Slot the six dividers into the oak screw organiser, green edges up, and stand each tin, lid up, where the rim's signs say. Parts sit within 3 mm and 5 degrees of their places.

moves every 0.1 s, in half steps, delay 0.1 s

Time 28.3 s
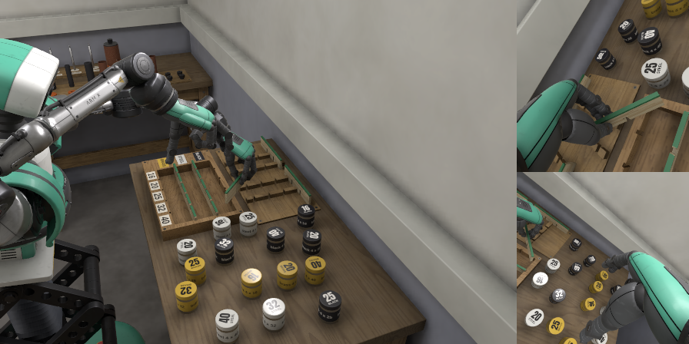C532 R469614447501600500594499535096t515488623i524605624m506606625r490540567l478539560e406582364 L485672513501600500406501534001t514462625i525447626m507444625r490459557l478459551e395637570

L431500467500568502500
L431500467498568502500
L431500467498566502500
L437500470498564502500
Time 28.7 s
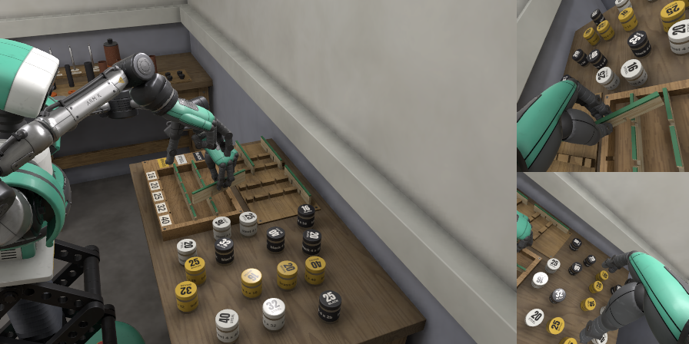C532 R469614447501600500594500535096t515488623i524605624m506606625r490540567l478539560e406582364 L471672506501600500431500572001t515462625i525447626m507444625r490457556l478458550e390640574

L446500475498560502500e500506500
L458504480500546502500
L469510485500528500500
L481512490500514502500
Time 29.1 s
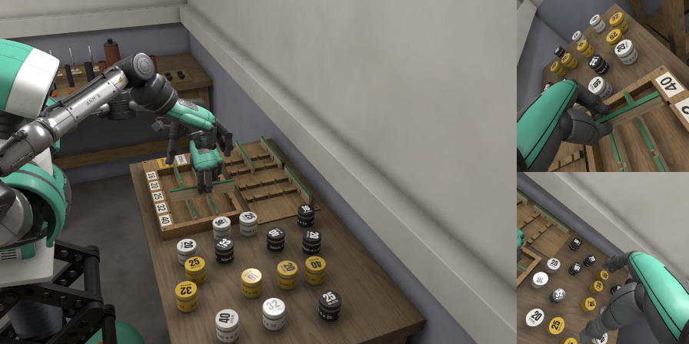C532 R469614447501600500594499535096t515488623i524605624m506606625r490540567l478539560e406583364 L461673502500600500461500592001t515462625i525447626m507444625r490457556l478458550e389642574

hold
hold
L500500500
hold
L500500500498496500500
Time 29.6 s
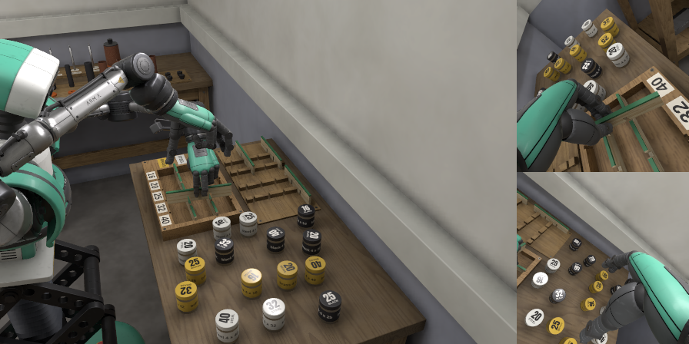C532 R469614447501600500594499535096t515488623i524605624m506606625r490540567l478539560e406582364 L459674501500600500465500594001t515462625i525447626m507444625r490457556l478458550e388643574

L500502502496488498500
L502504502496484498500
L502504500496484498500
L502502500496488500500
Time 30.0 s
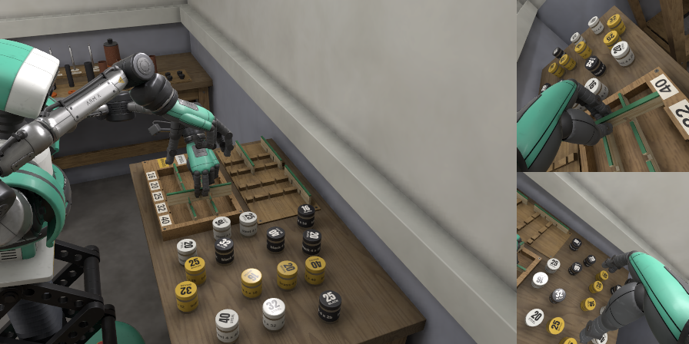C532 R469614447501600500594499535096t515488623i524605624m506606625r490540567l478539560e406582364 L459675501501600498457502590001t515462625i525447626m507444625r490457556l478458550e387644576

L500500500498494500500
hold
hold
L500502500t504484495
L500504500502500498500
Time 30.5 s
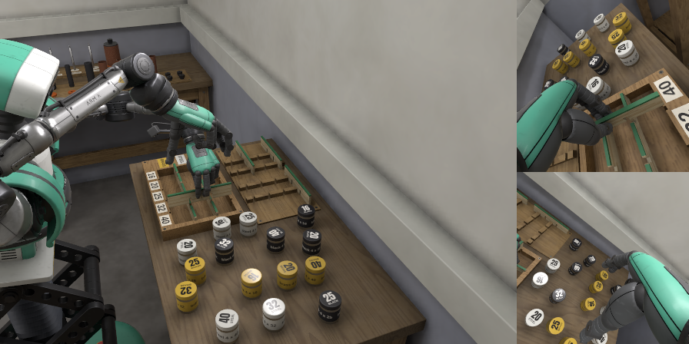C532 R469614447501600500594499535096t515488623i524605624m506606625r490540567l478539560e406582364 L460675501501600496454504589001t515462625i525447626m507444625r490457556l478458550e386644576

L500506500
L498508500
L498510500
L498512500
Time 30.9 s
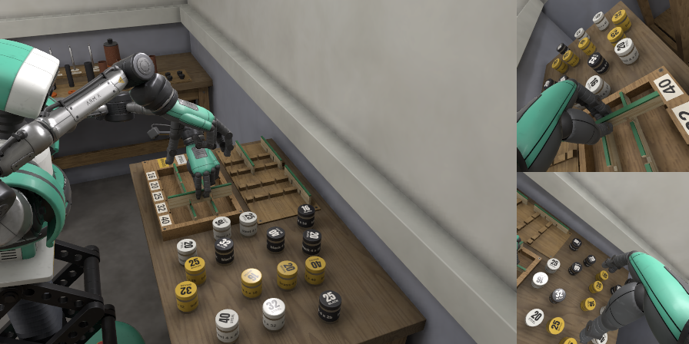C532 R469614447501600500594499535096t515488623i524605624m506606625r490540567l478539560e406582364 L460676501502600497454503589001t515461625i525447626m507444625r490457556l478458550e386644576

L500510500
L500510500
L500510500
L500512500
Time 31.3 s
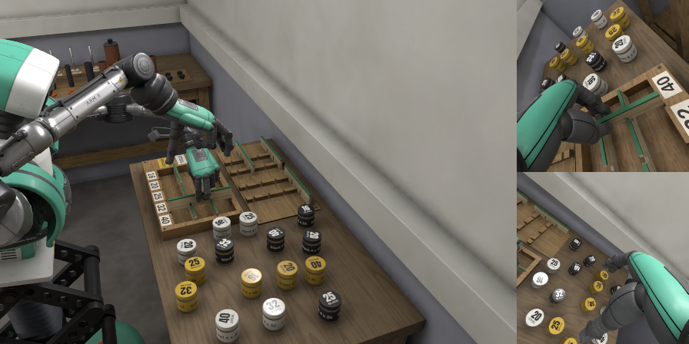C532 R469614447501600500594499535096t515488623i524605624m506606625r490540567l478539560e406582364 L460679501502600497454503589001t515461625i525447626m507444625r490457556l478458550e385646576

L500510500
L500510500
L500510500
L500512500
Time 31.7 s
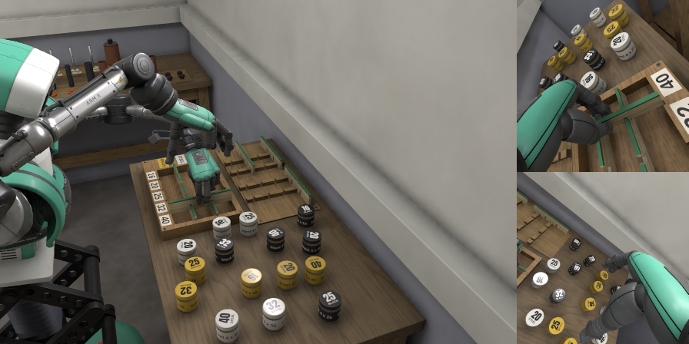C532 R469614447501600500594499535096t515488623i524605624m506606625r490540567l478539560e406582364 L460681501502600497454503589001t515461625i525447626m507444625r490457556l478458550e385647576

L498510500
L498510500
L500512500
L500512500
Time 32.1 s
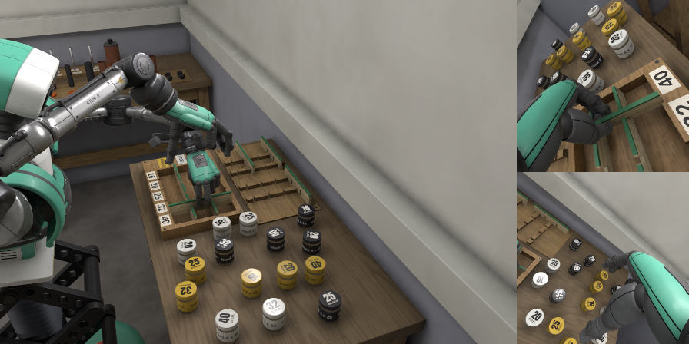C532 R469614447501600500594499535096t515488623i524605624m506606625r490540567l478539560e406582364 L460683501502600497454503589001t515461625i525447626m507444625r490457556l478458550e385648576

L500510500
L500510500
L500510500
L500510500
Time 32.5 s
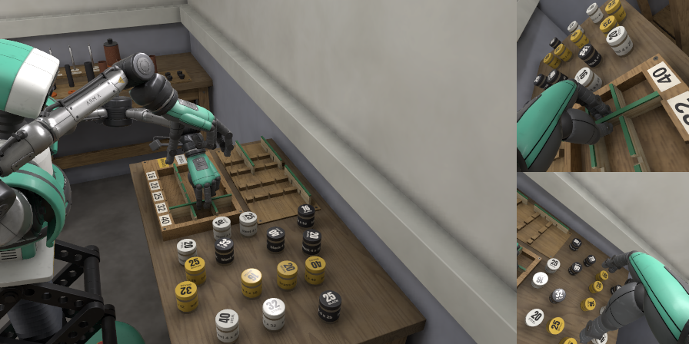C532 R469614447501600500594499535096t515488623i524605624m506606625r490540567l478539560e406582364 L460686501502600497454503589001t515461625i525447626m507444625r490457556l478458550e384649576

hold
hold
L500502500t503490497i498506498m499505498
L500500500t501498499i499501499m500501499
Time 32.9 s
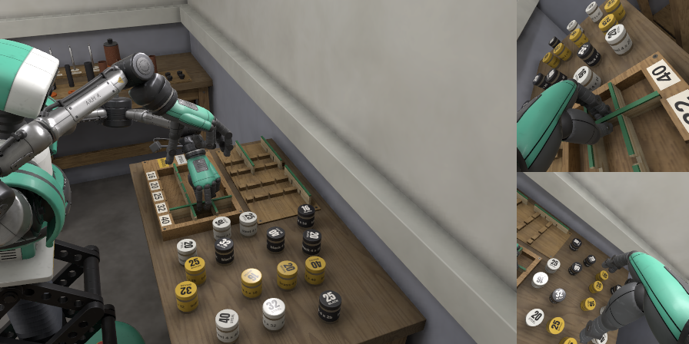C532 R469614447501600500594499535096t515488623i524605624m506606625r490540567l478539560e406582364 L460687501502600497454503589001t515461625i525447626m507444625r490457556l478458550e384649576

Lt500501500i500499500m500499500
Lt500501500i500498500m500498500
Lt500502500i500498500m500498500
Lt500502500i500497500m500497500
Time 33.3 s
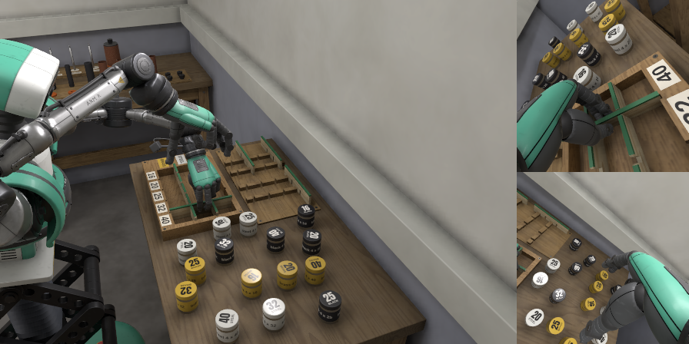C532 R469614447501600500594499535096t515488623i524605624m506606625r490540567l478539560e406582364 L460687501502600497454503589005t515464625i525445626m506443625r490457556l478458550e384649576

Lt500506500i500492500m500494500r500501502l500501501
L498494500t500509499i499489499m500491500r500503503l501502505
L498474500t500507499i499492499m500494500r500502506l500502504
L502454504500498500500r500501504l501502506
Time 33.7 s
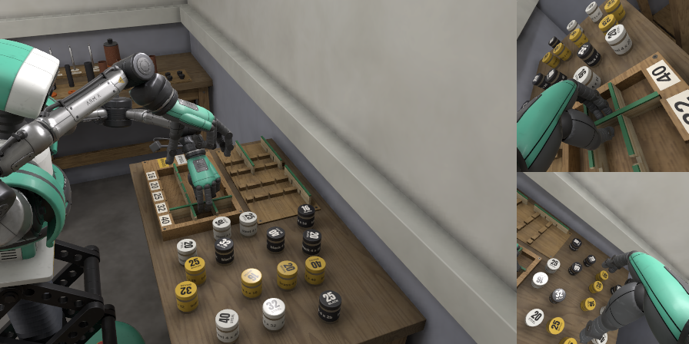C532 R469614447501600500594499535096t515488623i524605624m506606625r490540567l478539560e406582364 L460686501502600497454503589019t515470625i524436626m506435625r490459558l478460553e384649576

L510448525500488500500e497470510
L519458550500472502500r500500502l501500504
L530474579500454502500r500500502l500500502
L537490596500442502500r500500502l500500502
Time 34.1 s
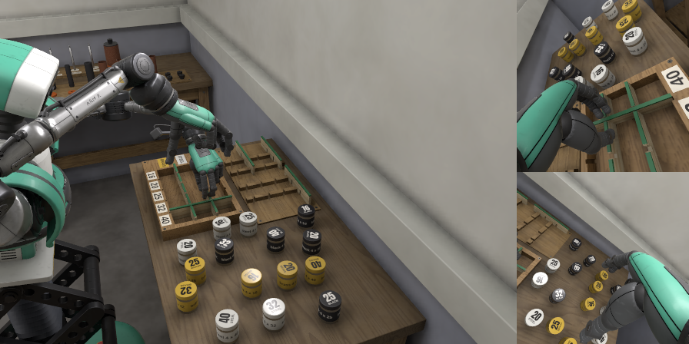C532 R469614447501600500594499535096t515488623i524605624m506606625r490540567l478539560e406582364 L462677507501600497443503582023t515472624i524434625m506434625r490460562l479461558e383644578

L542496607502436500500r500500502
L544498609502434500500r500500502
L543498611502434500500r500500502
L543500611502434502500
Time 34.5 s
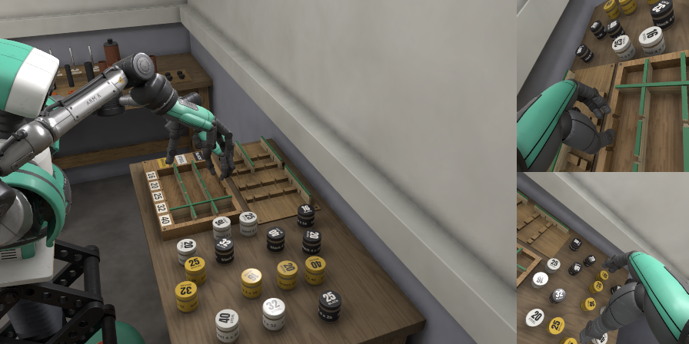C532 R469614447501600500594499535096t515488623i524605624m506606625r490540567l478539560e406582364 L471676529502600498413502549023t515473624i524434625m506434625r490460565l478461560e377642582

L541500611502436502500e495484506
L542498609502436500500
L542498607502434500500
L541498598502434500500
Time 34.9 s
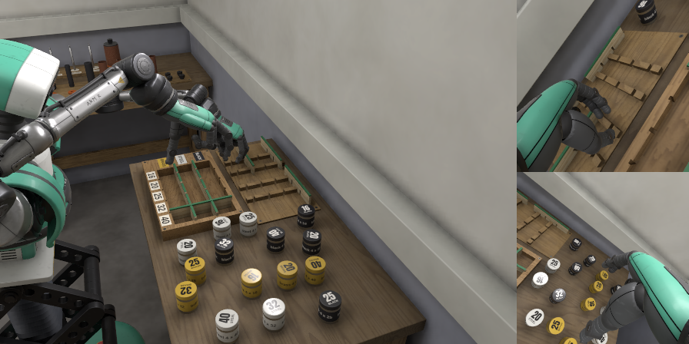C532 R469614447501600500594499535096t515488623i524605624m506606625r490540567l478539560e406583364 L480676552501600499400501506023t515473624i524434625m506434625r490460566l478461560e376639583

L534502584502440502500
L526506565502448500500
L519514550502468500500
L516520540
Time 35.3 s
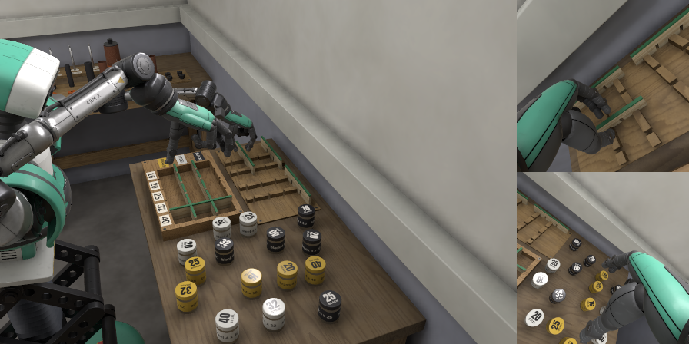C532 R469614447501600500594499535096t515488623i524605624m506606625r490540567l478539560e406583364 L486677568500600499406500466023t515473624i524434625m506434625r490460566l478461560e380639581

L510516525
hold
L500500500
hold
L498504500t500498500i500502500m500503500
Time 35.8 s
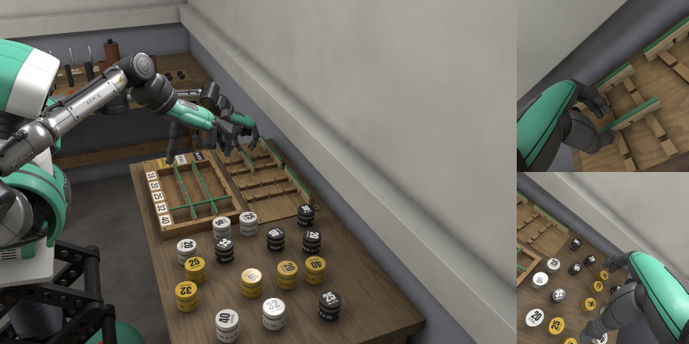C532 R469614447501600500594499535096t515488623i524605624m506606625r490540567l478539560e406583365 L488679572500600500407500464023t515473624i524434625m506434625r490460566l478461560e381639580

L498518502t500496500i500505500m500505500
L496532504t500496500m500505500
L498538504t500496500i500505500m500505500e496506502
L498532502t500496500i500505500m500505500
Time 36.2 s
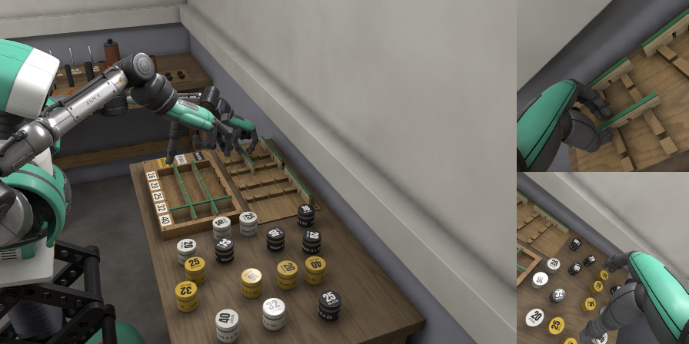C532 R469614447501600500594499535096t515488623i524605624m506606625r490540567l478539560e406583364 L487683573500600500407500464015t515469624i524438625m506439625r490460566l478461560e380641581

L500518500i500505500m500505500
Lt500496500i500505500m500505500
L500500500t500496500i500505500m500505500
Lt500496500i500505500m500505500
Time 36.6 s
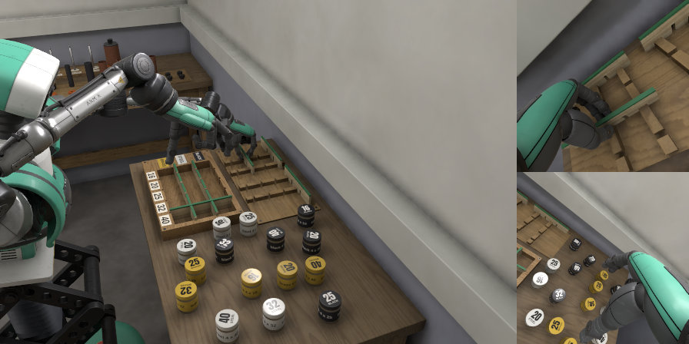C532 R469614447501600500594499535096t515488623i524605624m506606625r490540567l478539560e406583364 L487687573500600500407500464006t515465624i524444625m506444626r490460566l478461560e380641581

Lt500499500m500501500
Lt501495498i499502499m500503498
Lt501490497i498504498m499505497r500500497l501500497
Lt501487495i498505497m499506496
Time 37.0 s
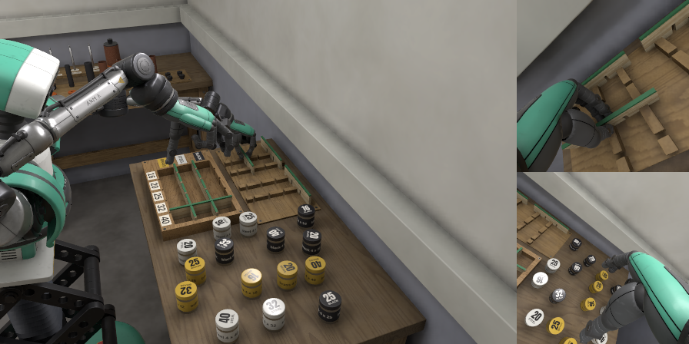C532 R469614447501600500594499535096t515488623i524605624m506606625r490540567l478539560e406583364 L487687573500600500407500464003t515464624i524446626m507446626r490460566l478461560e380641581

L498496500t501488496r500500497
L498482500t501488496i499507498m500507497r500500497l501500497
L498464500i499507498
L498442498r500500497
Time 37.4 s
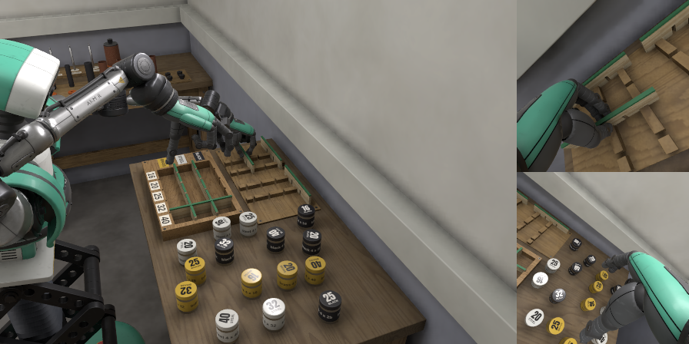C532 R469614447501600500594500535096t515488623i524605624m506606625r490540567l478539560e406583364 L487685573500600500407500464001t515462624i524446626m507446625r490460562l479461556e380641581

L492428495500502500500m499507497r500500497l500500498
L477440484502520500500
L460466474500540502500
L447488465500556502500r500499498l500499498
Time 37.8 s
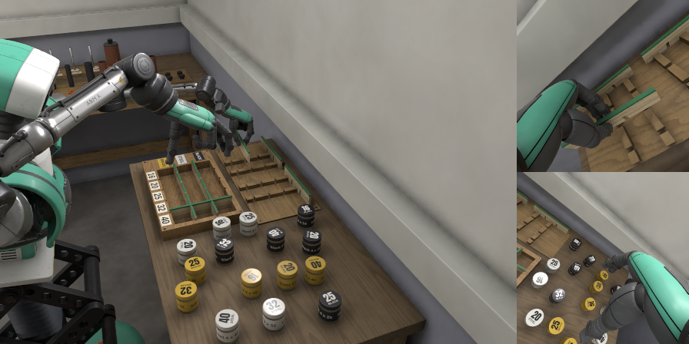C532 R469614447501600500594499535096t515488623i524605624m506606625r490540567l478539560e406583364 L484673571500600501404500473001t515463624i524446626m507446626r490460559l479461553e379637582

L442494460498564500500
L438500456498566500500e448500521
L436500456498568500500r499499499l500499499
L436500456500568500500
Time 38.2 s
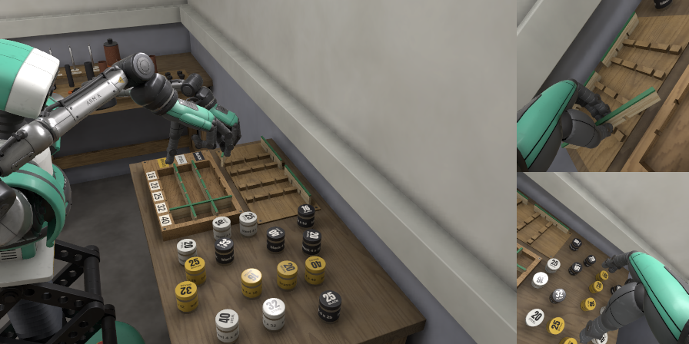C532 R469614447501600500594499535096t515488623i524605624m506606625r490540567l478539560e406583364 L473672563500600500401500516001t515463624i524446626m507446626r491459557l479460552e369638587

L434500455500568502500
L434500455498566502500r500498499l500499500
L436500456498566502500
L436500456498566502500
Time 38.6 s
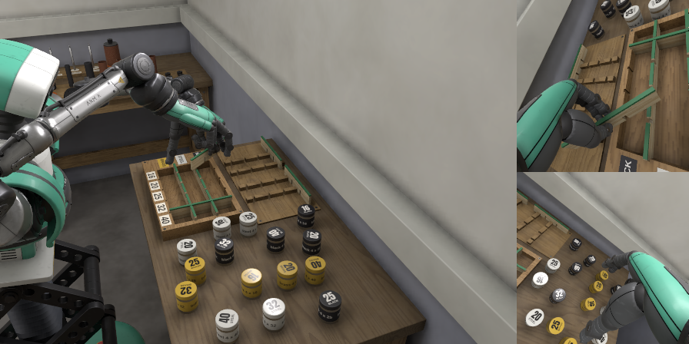C532 R469614447501600500594500535096t515488623i524605624m506606625r490540567l478539560e406583364 L459672554501600501419500558001t515463624i524446626m507446626r490458556l478459551e361639589

L438500456498566502500
L446500461498562502500
L455502469500554500500e504500498
L466508477500538502500
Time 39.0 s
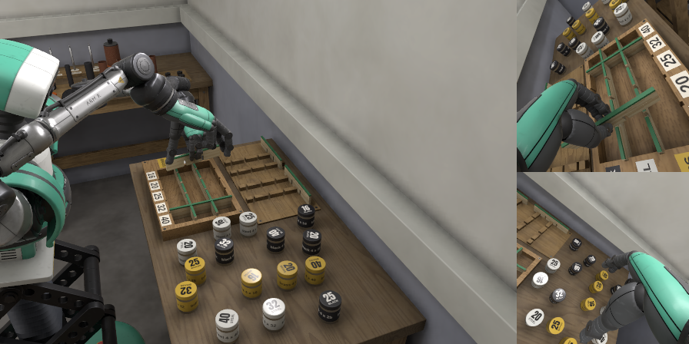C532 R469614447501600500594499535096t515488623i524605624m506606625r490540567l478539560e406583364 L448672546501600500451500587001t515463624i524446626m507446626r490457556l478458551e359640589

L477512484500520502500
L487510491
hold
hold
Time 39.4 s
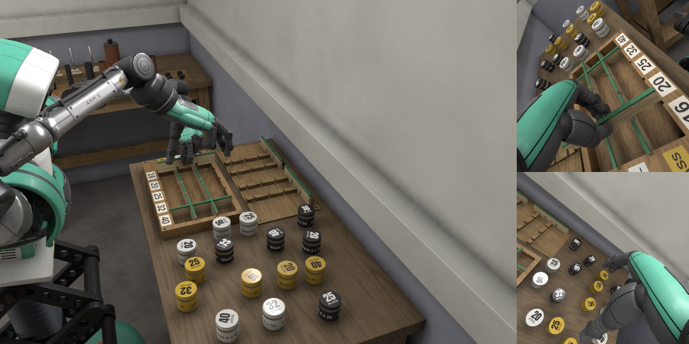C532 R469614447501600500594499535096t515488623i524605624m506606625r490540567l478539560e406582364 L443674543500600501463499593001t515463624i524446626m507446626r490457556l478458551e359640589

hold
L500502498498500500500
L500506498494502497500
L500510500492502497500
L500512500
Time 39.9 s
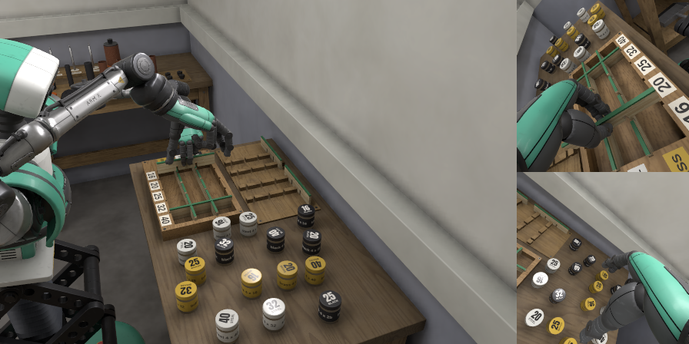C532 R469614447501600500594499535096t515488623i524605624m506606625r490540567l478539560e406582364 L444675543501600498464502593001t515463624i524446626m507446626r490457556l478458551e358641589

L500512500496500500500
L498512500
L498512500
L500510500
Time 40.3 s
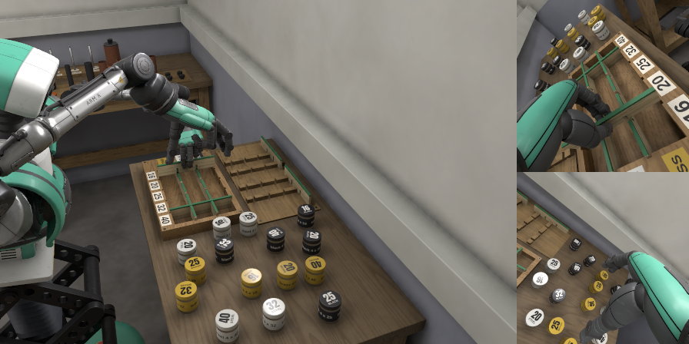C532 R469614447501600500594499535096t515488623i524605624m506606625r490540567l478539560e406582364 L443678543501600496464505593001t515463624i524446626m507446626r490457556l478458551e357642589

L500510500
L500510500
L500512500
L500510500
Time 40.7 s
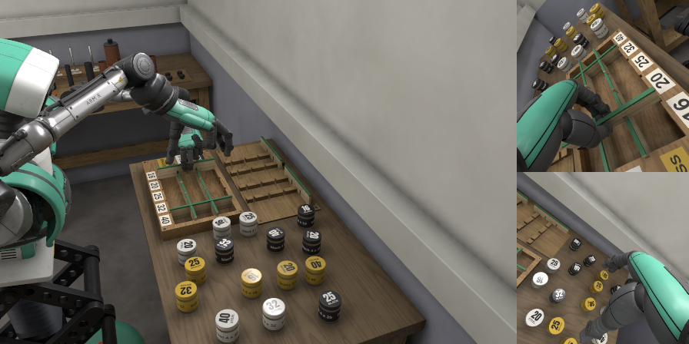C532 R469614447501600500594499535096t515488623i524605624m506606625r490540567l478539560e406582364 L443680543501600496464504593001t515463624i524446626m507446626r490457556l478458551e357643589

L500510500
L500510500
L500512500
L500512500
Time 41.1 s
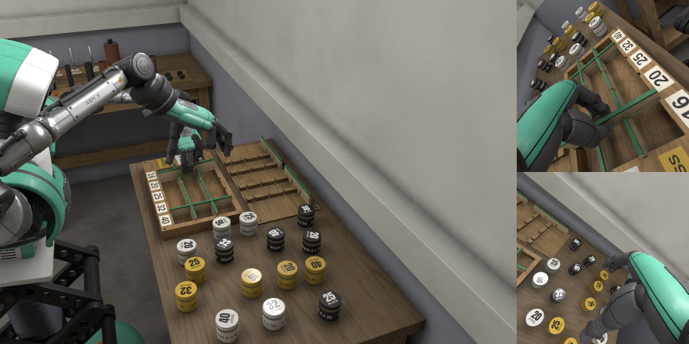C532 R469614447501600500594499535096t515488623i524605624m506606625r490540567l478539560e406582364 L443682543501600496464504593001t515463624i524446626m507446626r490457556l478458551e357643589

L500512500
L500510500
L500510500
L500510500
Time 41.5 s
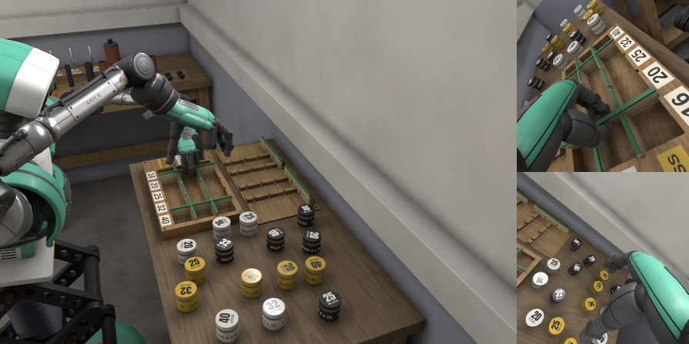C532 R469614447501600500594499535096t515488623i524605624m506606625r490540567l478539560e406582364 L443685543501600496464504593001t515463624i524446626m507446626r490457556l478458551e357644589

L500512500
L500512500
L500508500
hold
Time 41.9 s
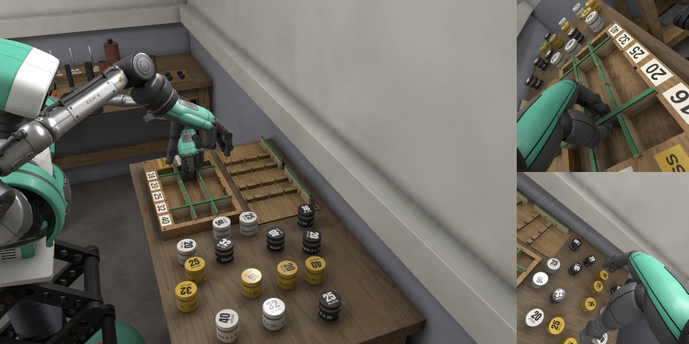C532 R469614447501600500594499535096t515488623i524605624m506606625r490540567l478539560e406582364 L443687543501600496464504593001t515463624i524446626m507446626r490457556l478458551e356645589

hold
L500500500t501493498i499504498m499504498
Lt500499500i500501500m500501500
Lt500501500i500499500m500499500
Lt500501500i500498500m500498500
Lt500502500i500498500m500498500
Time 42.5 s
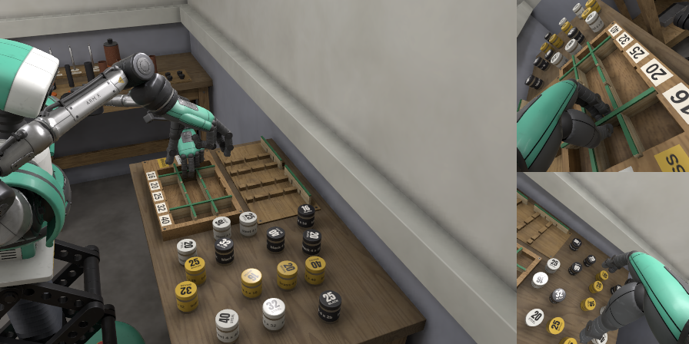C532 R469614447501600500594499535096t515488623i524605624m506606625r490540567l478539560e406582364 L443687543501600496464504593003t515464624i524446626m507446626r490457556l478458551e357645589

L500498500t500502500i500497500m500497500
Lt500507500i500491500m500491500r500502502l500501502
Lt500507500i500490500m500490500r500501504l501502503
Lt500505500r500502507l501502505
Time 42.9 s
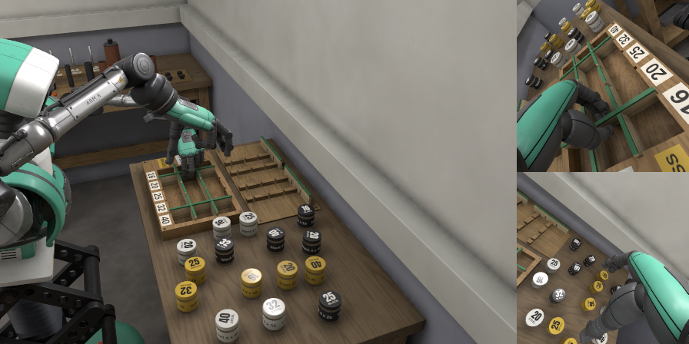C532 R469614447501600500594499535096t515488623i524605624m506606625r490540567l478539560e406582364 L444687543501600496464504593010t515467624i524442626m506442626r490457556l478459551e357645589

L500498500l500501504
Lr500500504l500500502
Lm500500499r500500502l500500502
Lr500500502
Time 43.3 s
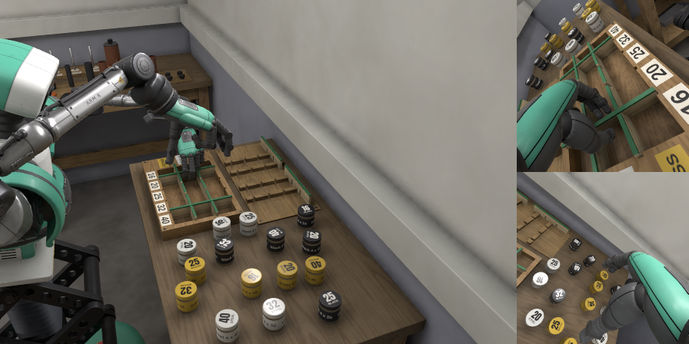C532 R469614447501600500594499535096t515488623i524605624m506606625r490540567l478539560e406582364 L444687543501600496464504593023t515472624i524434626m506434626r490459563l478460556e357645589

hold
L500486500r500500502l500500502
L500464500r500501501
L512450497500494498500r500501501l501500501
L535452491499482494500l501500501e514484501
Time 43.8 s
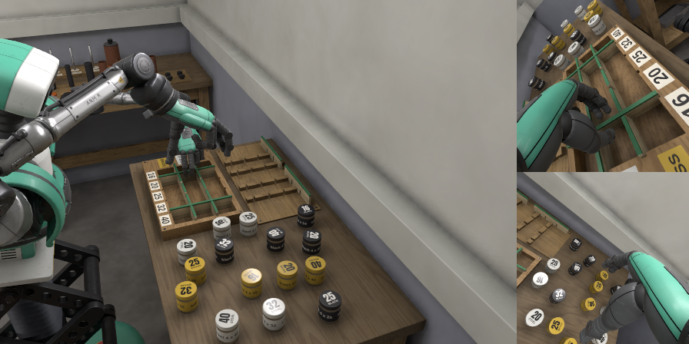C532 R469614447501600500594499535096t515488623i524605624m506606625r490540567l478539560e406582364 L444682543502600496464504593023t515472624i524434626m506434625r490460566l478461559e357644589

L560466486495466487500
L580482482492450483500
L592494479490440479500
L601500478492436477500
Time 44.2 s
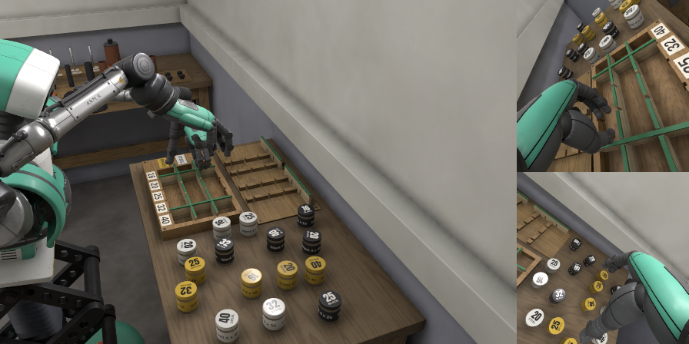C532 R469614447501600500594499535096t515488623i524605624m506606625r490540567l478539560e406583364 L457676540511599494441512580023t515472624i524434626m506434625r490460566l479461560e360642589

L605498476492434477500
L605498474492434477500
L605498474490436475500
L607498472490436475500
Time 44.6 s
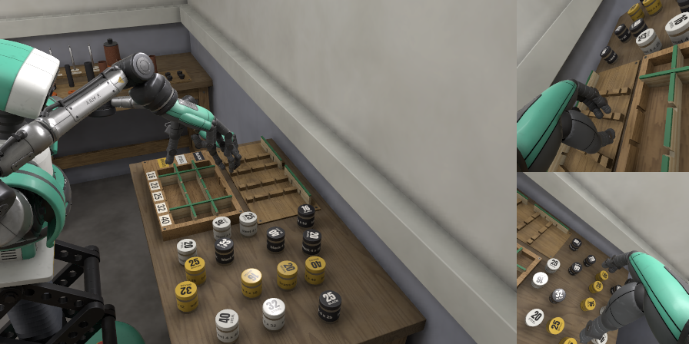C532 R469614447501600500594499535096t515488623i524605624m506606625r490540567l478539560e406583365 L479676535528596497415526546023t515472624i524434626m506434625r490460566l479461560e368644586

L607498474492434475500
L607498472492434475500
L603496474493434473500
L593498477492434475500
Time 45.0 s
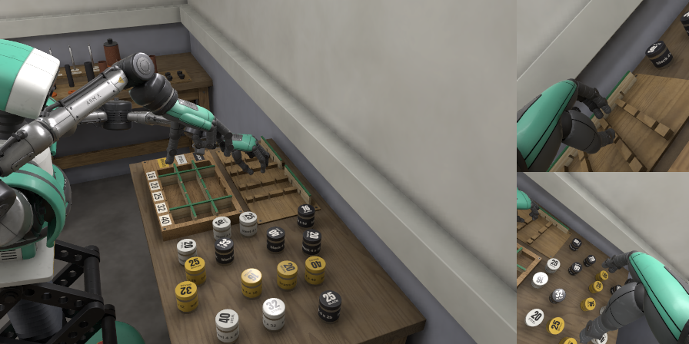C532 R469614447501600500594499535096t515488623i524605624m506606625r490540567l478539560e406583365 L500675530542591506409542504023t515472624i524434626m506434625r490460566l479461560e384652576

L586502482494442477500e576524405
L586506488496458483500e569506408
L579512498497476490500e554494425
L562522506
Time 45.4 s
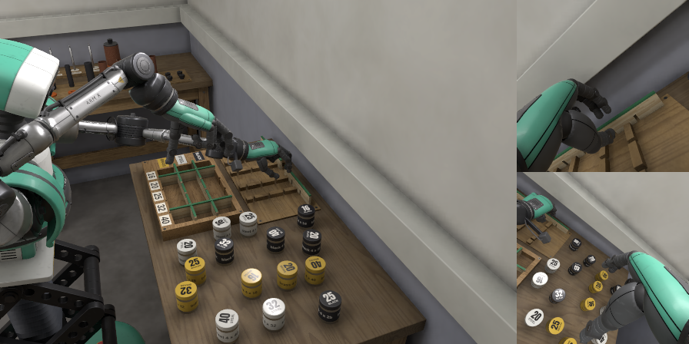C532 R469614447501600500594499535096t515488623i524605624m506606625r490540567l478539560e406582364 L519676527548586518419552471023t515472624i524434626m506434625r490460566l479461560e399657557

L539520512500496498500
L517512510
hold
hold
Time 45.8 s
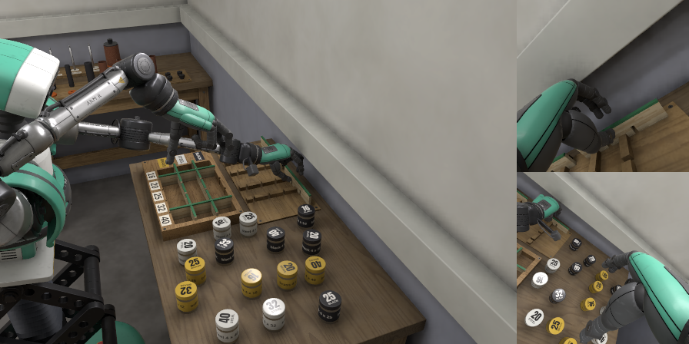C532 R469614447501600500594499535096t515488623i524605624m506606625r490540567l478539560e406582364 L526679529549585519421552469023t515472624i524434626m506434625r490460566l479461560e405656549

hold
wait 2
L500502500
hold
hold
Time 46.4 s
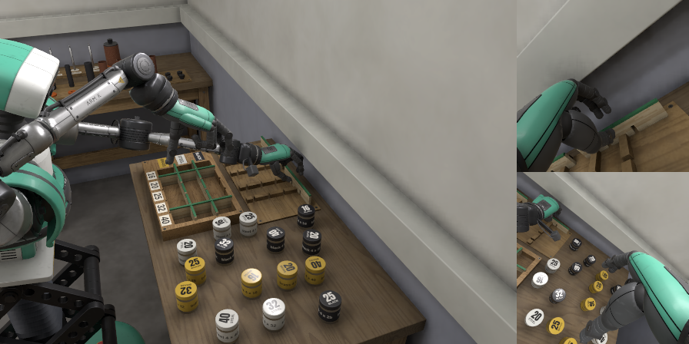C532 R469614447501600500594499535096t515488623i524605624m506606625r490540567l478539560e406582364 L526679529549585519421553469023t515472624i524434626m506434625r490460566l479461560e404656549

hold
L509510507500500502500
L517520514499500506500
L515522513495500512500
L509516509492500517500
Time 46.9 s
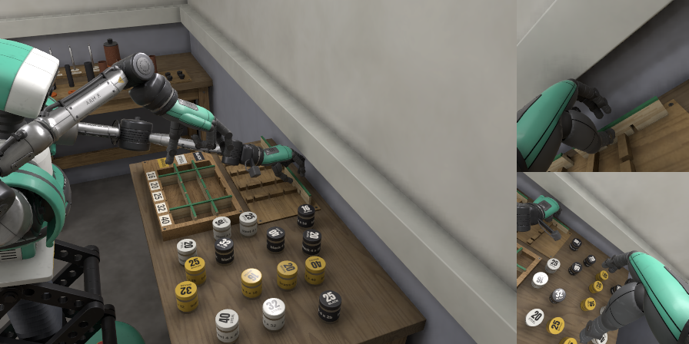C532 R469614447501600500594499535096t515488623i524605624m506606625r490540567l478539560e406582364 L527681530547586519420551469023t515472624i524434626m506434625r490460566l479461560e405656547

L506512505492500523500
L506510503492500525500t500497500i499504500m500502500
L504508500492500523500t500495500i499506500m500504500
L502508500492500519500i500506500m500504500
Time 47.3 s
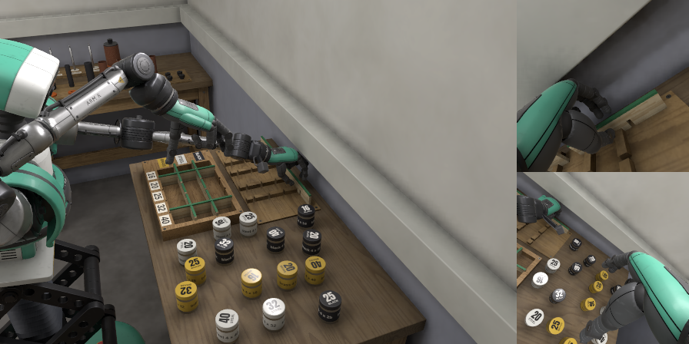C532 R469614447501600500594499535096t515488623i524605624m506606625r490540567l478539560e406582364 L528685531534593514413537467022t515472624i524434626m506434625r490460566l479461560e409652543

L502506502495500514500t500496500i500506499m500504500
L500506500497500510500t500496500i500506499m500504500
L500502500497500506500t500496500i500506500m500504500
Lt500496500m500504500
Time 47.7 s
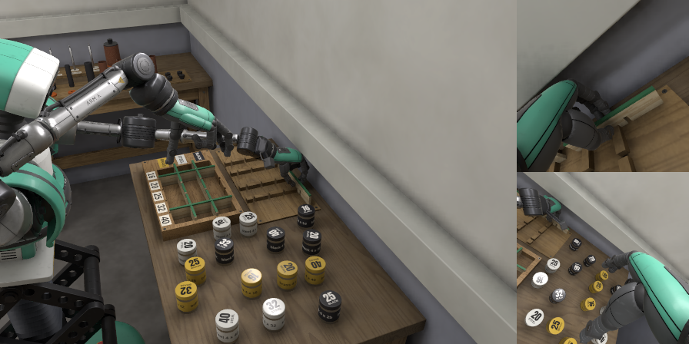C532 R469614447501600500594499535096t515488623i524605624m506606625r490540567l478539560e406582364 L528687531524597510410526465010t515466624i524442625m506439625r490460566l479461560e411648538

Lt500496500i500504500m500505500
Lt500501500i500501500m500505500
Lm500505500
Lt500497499i499502499m499500500
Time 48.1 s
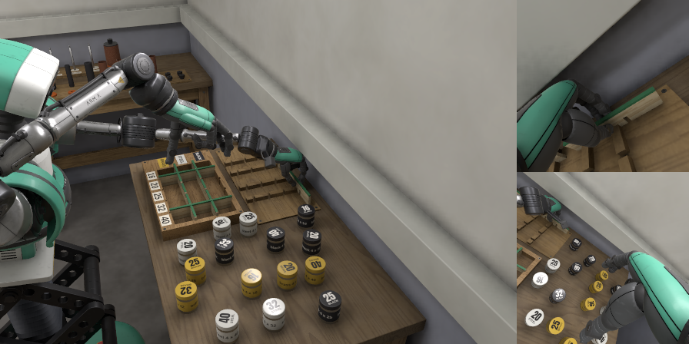C532 R469614447501600500594499535096t515488623i524605624m506606625r490540567l478539560e406582364 L528687531523597509410524465004t515464625i524445626m506445625r490460566l479461560e411648537

Lt501491498i499504499m500501499r500500499l500500499
Lt501486496i499506498m500502498r500500497l500500497
L500498500500500498500t501485495i498508497m500505497
L498494500503500492500r500500497
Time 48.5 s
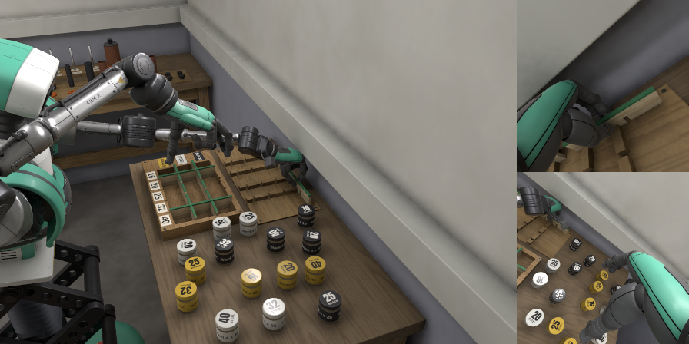C532 R469614447501600500594499535096t515488623i524605624m506606625r490540567l478539560e406582364 L528687531523597509410524465002t515463624i524446626m506445625r490460565l479461559e411648537

L494490497505500486500m499506497r500500497l501499498
L492486497508500481500l501499498
L490484497508500479500r500500497l501499498
L488484497508500481500r500500497l500500498e483514534
